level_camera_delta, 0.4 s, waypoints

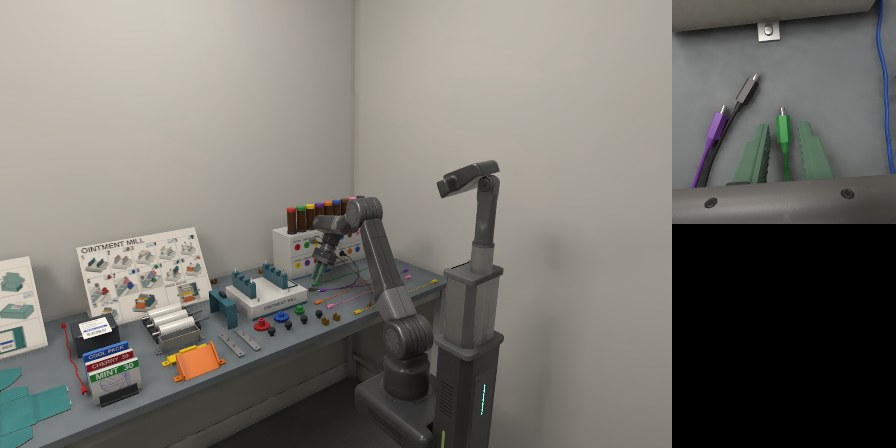R -88 697 1648, -36 89 -29, -61 0 79, 24. Base. Camera 732, 0 27 96, 100 1 0

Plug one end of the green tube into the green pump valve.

R498520497500500500500 B500500500
